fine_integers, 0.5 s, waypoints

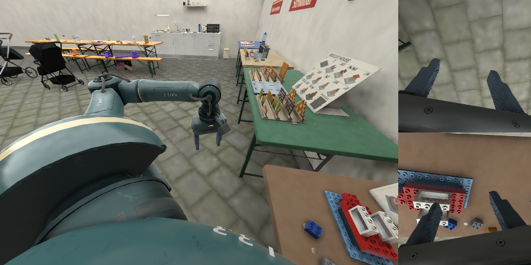R 512 -239 891, -18 15 -97, -59 -80 -2, 72. L 344 318 896, 0 -1 -100, -89 45 -1, 72. Base. Head 50 40. Camera 84 64 1258, 50 58 -64, 76 -65 0
51168,-23854,89121,-28848,9469,3311,7185,34384,31802,89554,-16523,26719,-135,7201,0,0,0,8649,6987

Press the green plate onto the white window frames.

51166,-23831,89124,-28815,9591,3457,7185,34412,31821,89521,-16490,26671,-113,7201,46,-667,211,8642,6988
